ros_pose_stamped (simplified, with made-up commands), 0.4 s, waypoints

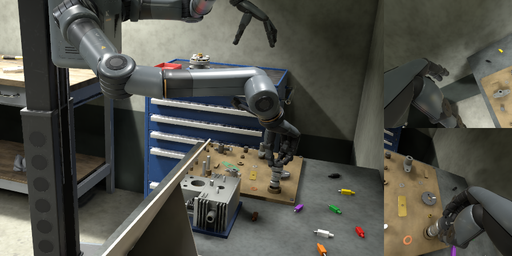R 676 -360 94, 0 0 -100, 74 67 0, 27, tips 17 25 123, 25 68 125, 6 68 124, -13 40 59. L 606 -12 363, 0 0 -100, -100 0 0, 96, tips 17 13 122, 29 -106 123, 6 -107 125, -18 -107 121. Base. Camera 524 -1417 522, -7 95 -32, 99 9 4
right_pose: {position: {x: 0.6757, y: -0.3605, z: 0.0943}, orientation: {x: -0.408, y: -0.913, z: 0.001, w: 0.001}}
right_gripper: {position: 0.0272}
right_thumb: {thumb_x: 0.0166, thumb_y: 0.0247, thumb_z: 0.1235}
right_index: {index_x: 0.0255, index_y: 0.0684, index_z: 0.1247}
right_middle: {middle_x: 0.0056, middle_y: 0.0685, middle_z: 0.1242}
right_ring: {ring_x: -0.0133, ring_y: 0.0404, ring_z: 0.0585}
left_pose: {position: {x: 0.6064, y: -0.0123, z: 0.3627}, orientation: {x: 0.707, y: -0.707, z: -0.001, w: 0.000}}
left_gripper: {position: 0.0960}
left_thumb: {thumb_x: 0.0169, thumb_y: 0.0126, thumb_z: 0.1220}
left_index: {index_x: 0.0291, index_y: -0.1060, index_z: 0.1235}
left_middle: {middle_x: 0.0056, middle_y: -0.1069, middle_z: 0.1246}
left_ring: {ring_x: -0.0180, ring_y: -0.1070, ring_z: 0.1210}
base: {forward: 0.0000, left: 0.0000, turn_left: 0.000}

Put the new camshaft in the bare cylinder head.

right_pose: {position: {x: 0.6757, y: -0.3604, z: 0.0984}, orientation: {x: -0.408, y: -0.913, z: 0.000, w: 0.001}}
right_gripper: {position: 0.0124}
right_thumb: {thumb_x: 0.0186, thumb_y: 0.0434, thumb_z: 0.1186}
right_index: {index_x: 0.0245, index_y: 0.0576, index_z: 0.1218}
right_middle: {middle_x: 0.0056, middle_y: 0.0607, middle_z: 0.1212}
right_ring: {ring_x: -0.0133, ring_y: 0.0414, ring_z: 0.0572}
left_pose: {position: {x: 0.6061, y: -0.0123, z: 0.3630}, orientation: {x: 0.707, y: -0.707, z: 0.000, w: 0.000}}
